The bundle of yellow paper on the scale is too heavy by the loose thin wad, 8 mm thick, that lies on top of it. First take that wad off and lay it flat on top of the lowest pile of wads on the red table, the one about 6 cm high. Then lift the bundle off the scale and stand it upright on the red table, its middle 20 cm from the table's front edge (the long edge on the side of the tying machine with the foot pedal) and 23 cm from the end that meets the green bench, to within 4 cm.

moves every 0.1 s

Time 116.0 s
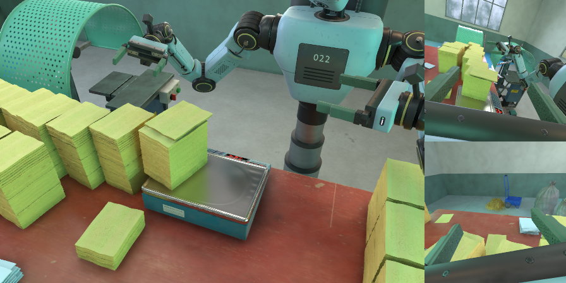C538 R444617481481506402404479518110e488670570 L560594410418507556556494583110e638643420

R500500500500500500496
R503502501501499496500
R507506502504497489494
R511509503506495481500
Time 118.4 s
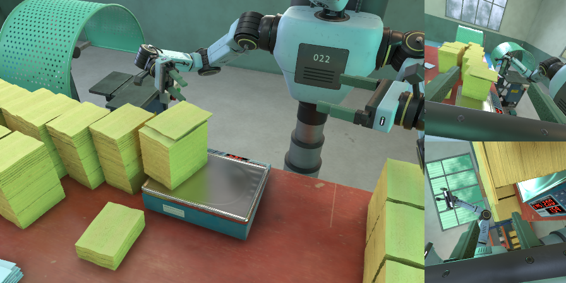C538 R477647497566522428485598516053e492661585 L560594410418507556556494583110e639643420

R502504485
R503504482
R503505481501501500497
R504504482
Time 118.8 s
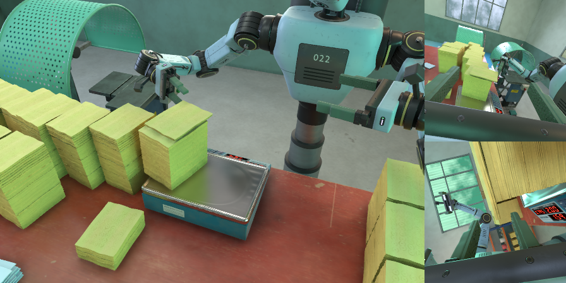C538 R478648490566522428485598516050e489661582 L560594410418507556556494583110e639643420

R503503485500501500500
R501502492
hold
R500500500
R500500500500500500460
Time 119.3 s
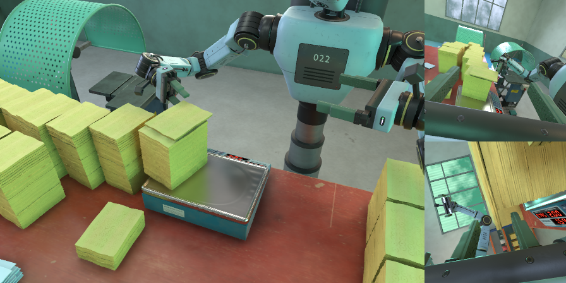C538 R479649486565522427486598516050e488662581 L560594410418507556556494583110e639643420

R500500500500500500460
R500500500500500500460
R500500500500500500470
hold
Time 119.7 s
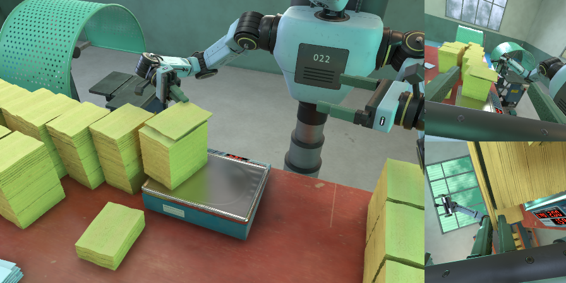C538 R479649486565522427486598516011e488662581 L560594410418507556556494583110e639643420

hold
R500500500
R500492500
R500483500
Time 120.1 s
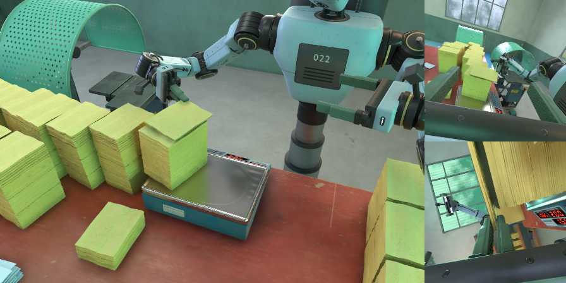C538 R479647486565521427486598515007e487662580 L560594410418507556556494583110e639643420

R499475500
R499471500
R501474500
R501481500499500500500
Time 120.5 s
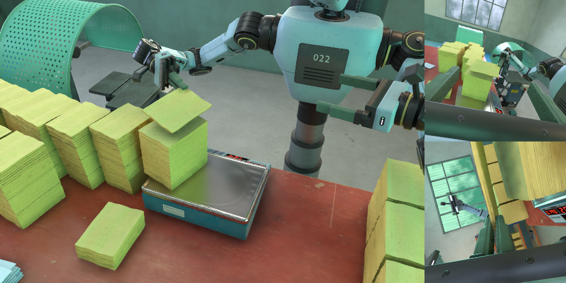C538 R479636486565523427485597517006e482658580 L560594410418507556556494583110e639643420

R500490500
hold
hold
hold
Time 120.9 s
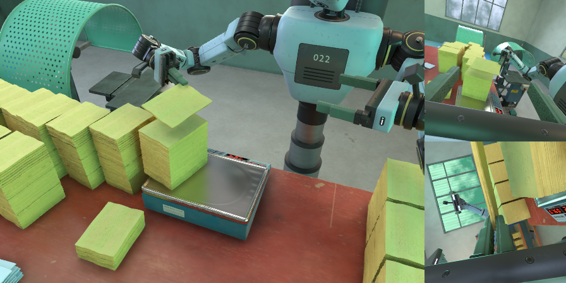C538 R479634486565522427485598516006e481657580 L560594410418507556556494583110e639643420

R496499488500500501500
R491498475501500502500
R486497463502499503500
R483496455502499504500
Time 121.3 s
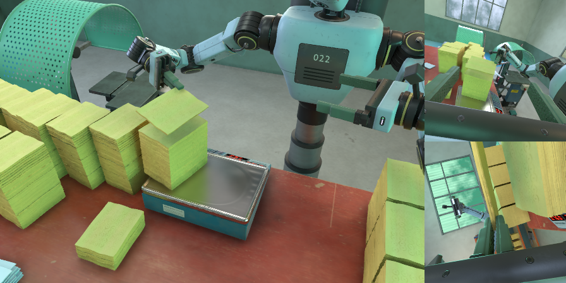C538 R476633477565525428483597518006e473653574 L560594410417507556556494583110e639643420

R482495452502500504500
R482495452502500504500e464461473
R484496455502500504500
R485496458502500503500
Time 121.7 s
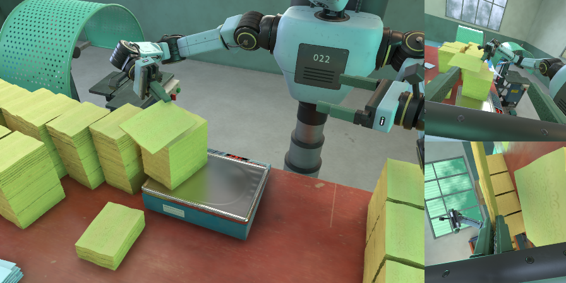C538 R469631456565531431477595521006e457636561 L560594410417507556556494583110e639643420

R487496466501500503500e479453478
R489498476501501503500
R490499483
R491499485500501501500
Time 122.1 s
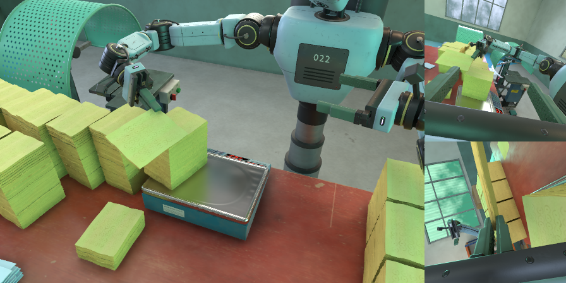C538 R465630445564535431473594523006e451621553 L560594410417507556556494583110e639643420

R492499484501500502500
R493500483e500523475
R486506478503499505500e501525463
R474515471506498510500e501518448
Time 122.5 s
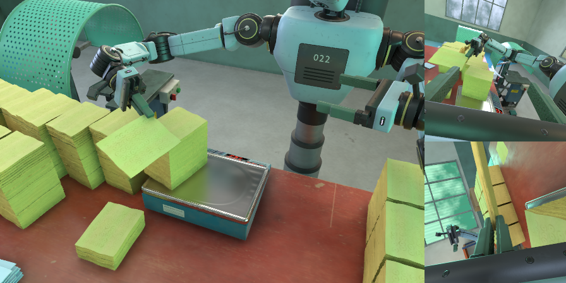C538 R460631436563539433469592525006e451630541 L560594410417507556556494583110e639643420

R466524472509497514500
R463532481511496517500
R462536490512496518500
R461537494511497518500
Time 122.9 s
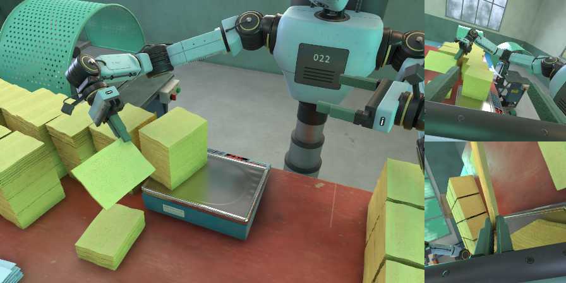C538 R445643427554563444447577535006e452630519 L560594410417507556556494583110e639643420

R466532495510497516500
R475523497507497512500
R486513499504499508500
hold
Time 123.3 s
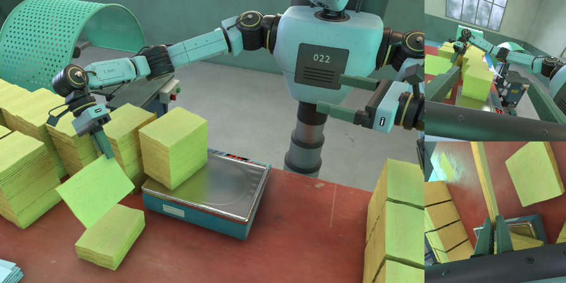C538 R434653425543577453433562540006e454626509 L560594410417507556556494583110e639643420

R498501501500500501500
hold
hold
R500510500
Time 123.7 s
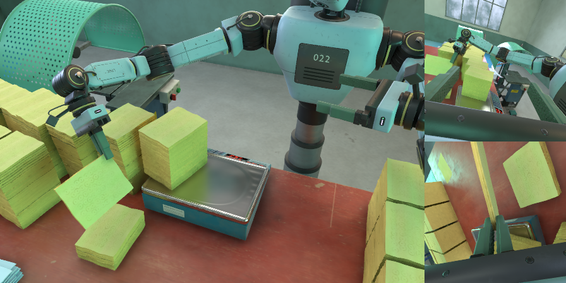C538 R433654425542578453432561540006e454626509 L560594410418507556556494583110e639643420

R500521501
R500527501
R500528501
R501529501
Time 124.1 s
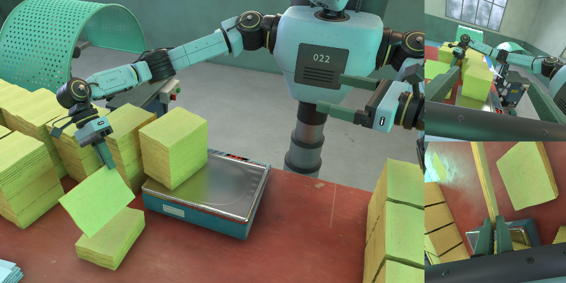C538 R433664425543577453432562540006e455630510 L560594410418507556556494583110e639643420

R501529501
R500529500
R500528501
R500525501
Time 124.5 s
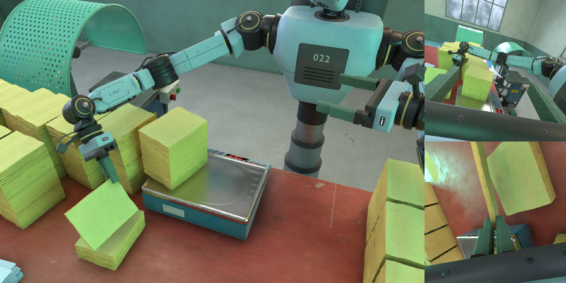C538 R433677425543577453432562540006e456635510 L560594410418507556556494583110e639643420

R500521501
R500512500
R500504500500500500534
R500500500
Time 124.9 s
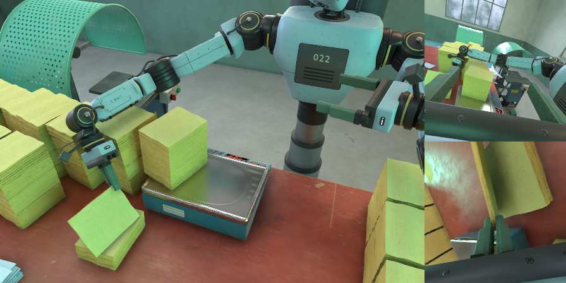C538 R433683426543577453432562540006e457637509 L560594410418507556556494583110e639643420

hold
hold
hold
hold
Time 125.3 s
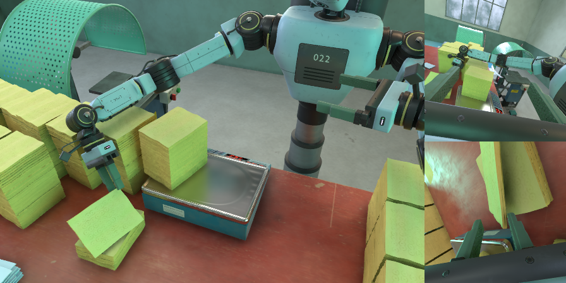C538 R433683426543577453432562540040e457637509 L560594410418507556556494583110e639643420

R500501500500500500540
R502505499500500500540
R502510499500500500540
R498508502500500500540
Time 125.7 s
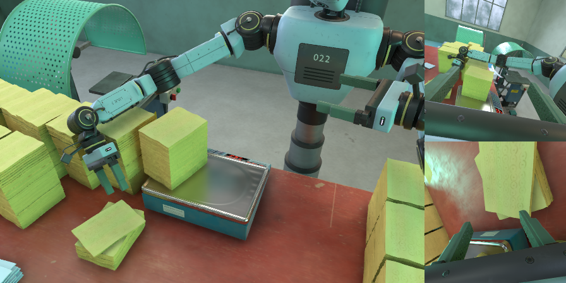C538 R434684425543577453432562540075e458638509 L560594410418507556556494583110e639643420

R492504505500500500528
R489501506
R490500506
R494500504
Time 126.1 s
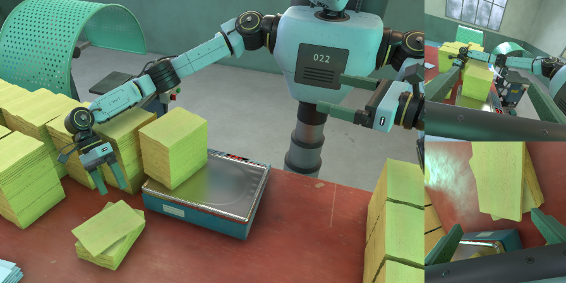C538 R430686428543577453432562540109e458637508 L560594410418507556556494583110e639643420

hold
hold
R499487501 L494502503501498498500
R497472502 L487504507502496495500
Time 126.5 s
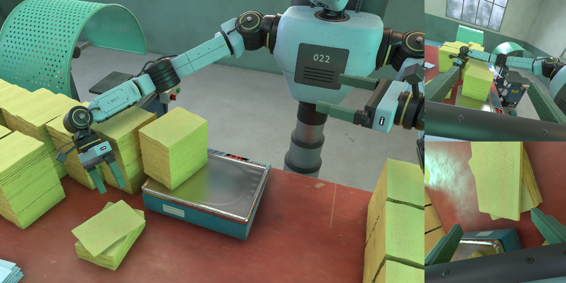C538 R429684428543577453432562540109e457636508 L559595410417507555555493583110e639643420

R495459503 L481506512503494493500
R496452504500498500494 L477507515504492491496
R497452507497493502500 L473509516504491489500
R498458512494486505489 L471509517504490489500
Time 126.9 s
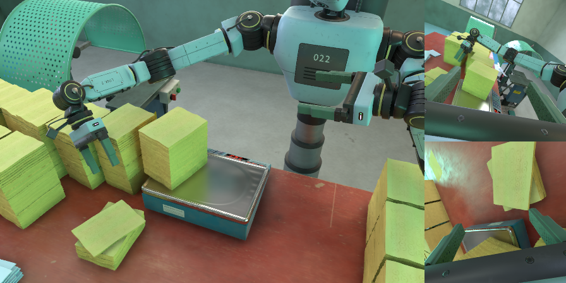C538 R428667430543577454431561538103e454628511 L550597415413514548545483587106e638643420

R500470517492480507500 L471509518504490489500
R502481518490475508490 L472510517505490489497
R503488520489472509500 L472510517505490489500
R503490520489472509490 L471510517505490489500e484491498
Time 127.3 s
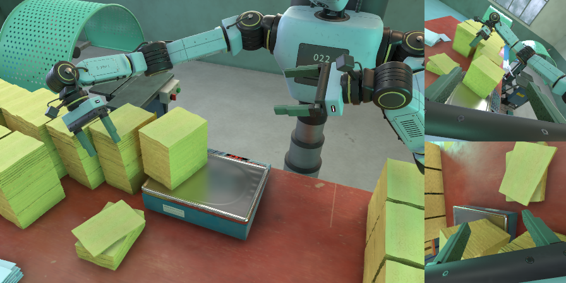C538 R428655437549577458417556505083e452624513 L538601422411527536528470591103e635640419

R503491521489472509500 L472510518504490489500e481489498
R502491521488472509489 L472510518504490488496e480486498
R502491521488472509500 L473509517505490488500e478485499
R502491521489472509490 L473510517505490489500
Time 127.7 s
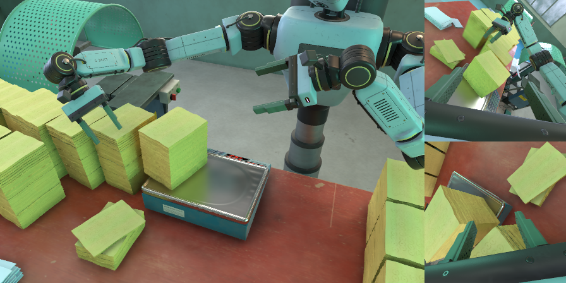C538 R428651447555577468419539455062e451623516 L523606431412542524505459591099e626634418

R502491521489472509500 L473512517504490489500
R502491521489471509490e497489511 L474513516504491489497
R501491521489472510500e495486514 L475515514505491489500
R501491521489472510490e496488515 L476517513505490489500
